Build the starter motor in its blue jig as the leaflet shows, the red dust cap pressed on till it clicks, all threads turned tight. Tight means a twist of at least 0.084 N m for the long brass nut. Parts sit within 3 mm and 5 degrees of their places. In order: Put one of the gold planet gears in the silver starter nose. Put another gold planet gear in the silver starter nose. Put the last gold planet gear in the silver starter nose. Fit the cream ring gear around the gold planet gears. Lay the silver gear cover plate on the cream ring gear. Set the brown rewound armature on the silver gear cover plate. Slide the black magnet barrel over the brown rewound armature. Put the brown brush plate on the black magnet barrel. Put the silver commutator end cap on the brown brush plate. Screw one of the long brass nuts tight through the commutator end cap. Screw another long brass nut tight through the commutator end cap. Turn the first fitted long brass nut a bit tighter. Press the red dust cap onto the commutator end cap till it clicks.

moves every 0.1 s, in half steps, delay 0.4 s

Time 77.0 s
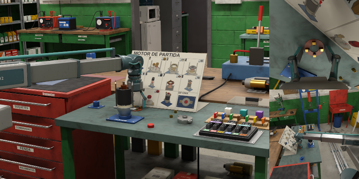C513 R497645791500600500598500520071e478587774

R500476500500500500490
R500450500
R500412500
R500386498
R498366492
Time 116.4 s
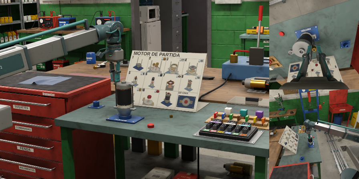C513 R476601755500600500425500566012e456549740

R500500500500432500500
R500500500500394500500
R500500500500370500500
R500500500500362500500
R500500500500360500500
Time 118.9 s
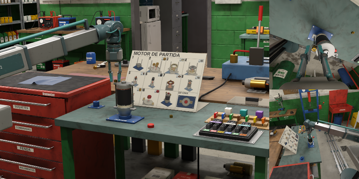C513 R475601755500600500600500505021e456549740

R500500500500382500500
R500500500500426500500
hold
R500500500500488500500
hold
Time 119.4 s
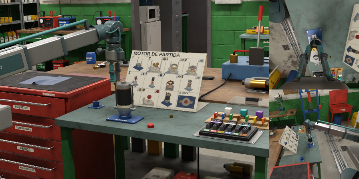C513 R475601755500600500550500587021e456549740

hold
R500500500500500500479
hold
hold
hold
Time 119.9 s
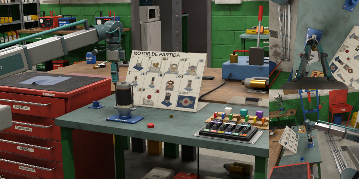C513 R475601755500600500519500598021e456549740

hold
hold
R500500500500524500500
R500500500500566500500
R500500500500606500500
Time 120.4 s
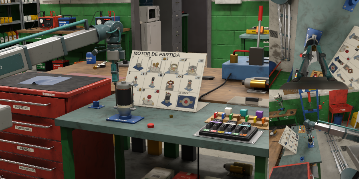C513 R475601755500600500519500598013e456549740

R500500500500630500500
R500500500500638500500
R500500500500640500500
R500500500500640500500
R500500500500642500500
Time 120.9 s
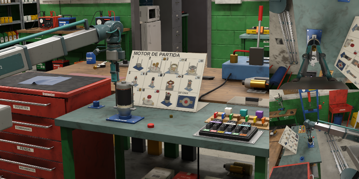C513 R475601755500600500547500588012e456549740

R500500500500642500500
R500500500500642500500
R498500500500642500500
R498500500500642500500
R498500500500642500500
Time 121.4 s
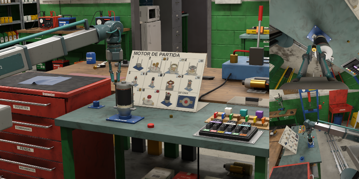C513 R476601755500600500598500520012e456549740

R498500500500640500500
R498500500500640500500
R498500500500640500500
R498500500500642500500
R498500500500642500500
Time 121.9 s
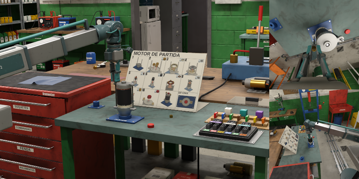C513 R476601755500600500561500421012e456549740

R498500500500642502500
R498500500500642502500
R498500500500642502500
R498500500500642500500
R498500500500642500500
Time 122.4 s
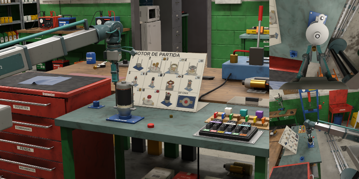C513 R476601755501600500466500406012e455549740

R498500500500640500500
R500500500500640500500
R500500500500642500500
R500500500500618500500
R500500500500576500500
